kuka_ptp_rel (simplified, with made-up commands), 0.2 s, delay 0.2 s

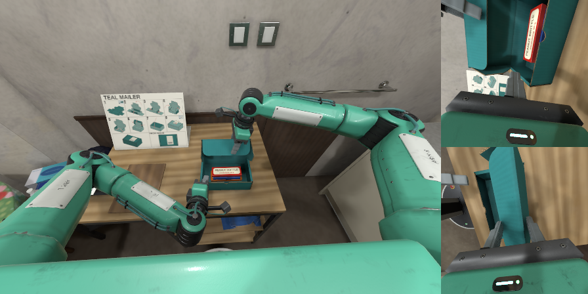R joints 83 36 -85 108 89 -81 -18, 543 -80 191, 1 21 -98, 100 -1 0, 49. L joints 66 24 -116 136 -16 -106 13, 432 37 126, 91 -15 -38, -37 7 -93, 0. Torso joints 657. Base. Camera 134 -4 646, 67 -4 -74, -5 -100 0

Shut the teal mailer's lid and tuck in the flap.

R: PTP_REL {A1 0.08, A2 0.00, A3 0.08, A4 -0.02, A5 0.17, A6 -0.09, A7 -0.02}
R: GRIP(48.8)
L: PTP_REL {A1 -1.65, A2 -9.00, A3 2.34, A4 -8.34, A5 -1.44, A6 -2.45, A7 -1.97}
SET_torso({t1 -0.8})
